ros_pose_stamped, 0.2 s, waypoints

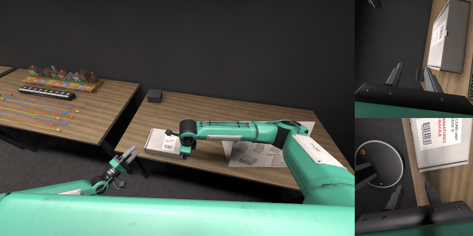R 423 -29 161, 1 0 -100, 99 -16 1, 50. L 421 240 164, 83 -56 0, 0 0 -100, 50. Base. Camera 132 4 782, 65 2 -76, 3 -100 0
right_pose: {position: {x: 0.4228, y: -0.0295, z: 0.1615}, orientation: {x: 0.760, y: 0.650, z: 0.004, w: 0.003}}
right_gripper: {position: 0.0500}
left_pose: {position: {x: 0.4210, y: 0.2401, z: 0.1638}, orientation: {x: -0.331, y: 0.623, z: -0.626, w: 0.333}}
left_gripper: {position: 0.0501}
base: {forward: 0.0000, left: 0.0000, turn_left: 0.000}

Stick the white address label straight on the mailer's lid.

right_pose: {position: {x: 0.4056, y: -0.0554, z: 0.1708}, orientation: {x: 0.760, y: 0.650, z: 0.000, w: 0.001}}
base: {forward: 0.0000, left: 0.0001, turn_left: 0.000}
